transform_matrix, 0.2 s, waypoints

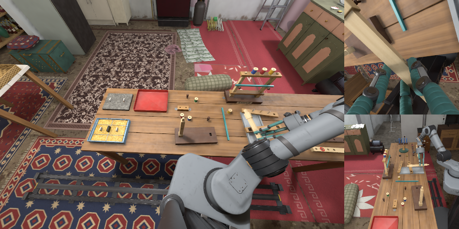R 409 -211 192, -21 56 -80, 49 -65 -58, 33. Base. Camera 4 190 855, 49 17 -86, 32 -95 0
matrix: 0.846 0.489 -0.213 0.409 0.516 -0.650 0.558 -0.211 0.134 -0.582 -0.802 0.192; gripper: 0.033
base: 0.000 0.000 0.000

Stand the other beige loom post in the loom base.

matrix: 0.910 0.342 -0.237 0.409 0.412 -0.670 0.618 -0.185 0.052 -0.659 -0.750 0.200; gripper: 0.024
